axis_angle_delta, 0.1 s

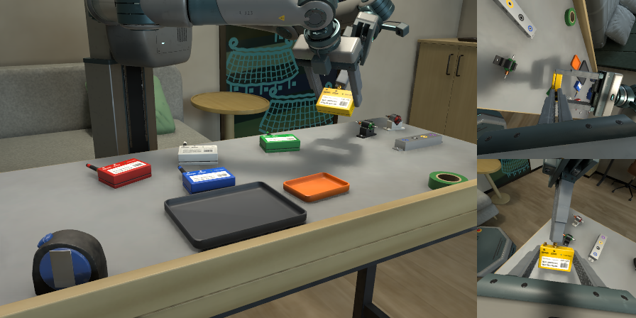R 761 -254 908, 6 65 -76, 99 -11 -2, 79. L 758 -220 936, -10 -75 -65, 23 -65 72, 7. Camera 992 -1201 1095, -43 84 -34, 89 46 0

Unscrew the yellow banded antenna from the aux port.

right position: 0.0 0.0 0.1; rotation: 0.76 -0.40 0.51 0.2; gripper: 6.5
left position: 0.0 0.1 0.0; rotation: 0.10 0.75 0.65 37.8; gripper: 0.0
